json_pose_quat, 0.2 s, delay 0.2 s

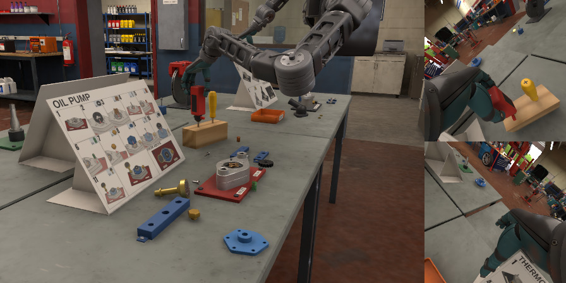R 355 -418 309, 0 0 -100, 100 0 0, 96, tips 15 -12 123, 21 106 124, 4 106 125, -13 107 122. L 517 119 202, 0 0 -100, -81 59 0, 53, tips 15 -13 125, 21 -81 125, 4 -81 125, -12 -82 121. Base. Camera 363 1449 417, 7 -95 -29, -100 -8 1
{"right": {"position": [0.355, -0.418, 0.309], "rotation": [0.000, -0.707, -0.707, 0.000], "gripper": 0.096, "thumb": [0.015, -0.012, 0.123], "index": [0.021, 0.106, 0.124], "middle": [0.004, 0.106, 0.125], "ring": [-0.013, 0.107, 0.122]}, "left": {"position": [0.517, 0.119, 0.202], "rotation": [0.001, -0.453, 0.891, 0.000], "gripper": 0.053, "thumb": [0.015, -0.013, 0.125], "index": [0.021, -0.081, 0.125], "middle": [0.004, -0.081, 0.125], "ring": [-0.012, -0.082, 0.121]}, "base": [0.000, 0.000, 0.000]}

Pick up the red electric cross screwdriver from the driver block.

{"left": {"position": [0.517, 0.119, 0.203], "gripper": 0.041, "thumb": [0.015, -0.019, 0.124], "index": [0.021, -0.073, 0.125], "middle": [0.004, -0.073, 0.125], "ring": [-0.012, -0.074, 0.122]}}
